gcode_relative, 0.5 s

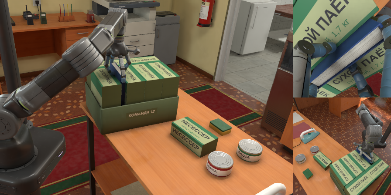R 251 472 264, 0 0 -100, -80 -60 0, 30, tips 0 -25 146, 83 0 148, 0 21 146, -83 0 147. Camera 618 -671 796, -17 86 -48, 97 22 6

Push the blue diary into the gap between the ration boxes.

G91 G1 X-0.9 Y1.1 Z21.8 A0.6 B0.6 C0.0 S131.0
M100 (thumb) 0.0 -40.5 1.3
M100 (index) 2.1 0.0 -1.5
M100 (middle) 0.0 46.6 0.6
M100 (ring) -1.7 0.0 -1.2
